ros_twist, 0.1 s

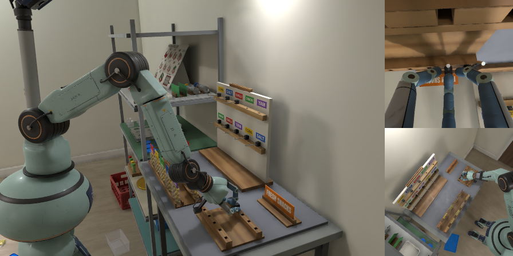R 558 -309 67, 75 3 -66, 34 84 43, 22, tips 0 -25 147, 20 12 147, 8 -5 130. Base. Camera 102 -1073 636, 35 88 -31, 92 -38 -4

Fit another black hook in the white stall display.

twist: {linear: {x: 0.000, y: 0.000, z: 0.000}, angular: {x: 0.00, y: 0.00, z: 0.00}}
gripper: {position: 0.011}
thumb: {thumb_x: 0.000, thumb_y: 0.050, thumb_z: 0.000}
index: {index_x: -0.035, index_y: -0.020, index_z: 0.000}
middle: {middle_x: 0.000, middle_y: 0.000, middle_z: 0.000}
cmd_vel: {linear: {x: 0.000, y: 0.000}, angular: {z: 0.00}}
